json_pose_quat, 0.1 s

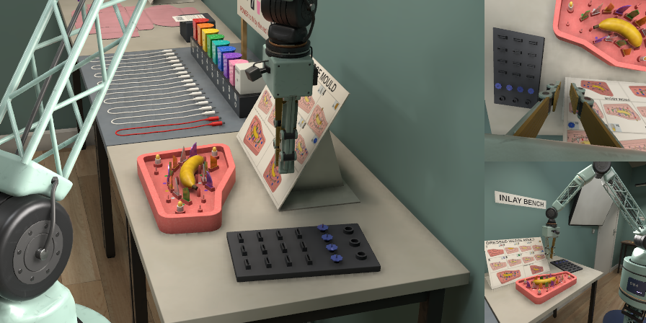R 522 -570 928, 2 0 -100, 99 -11 2, 27. Base. Camera -959 -50 1653, 87 -25 -42, -28 -96 0
{"arm": {"position": [0.522, -0.570, 0.928], "rotation": [0.007, 0.744, 0.668, 0.007], "gripper": 0.027}, "base": [0.000, 0.000, 0.000]}

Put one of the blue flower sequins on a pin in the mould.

{"arm": {"position": [0.469, -0.589, 0.927], "rotation": [0.000, 0.750, 0.661, 0.001]}}
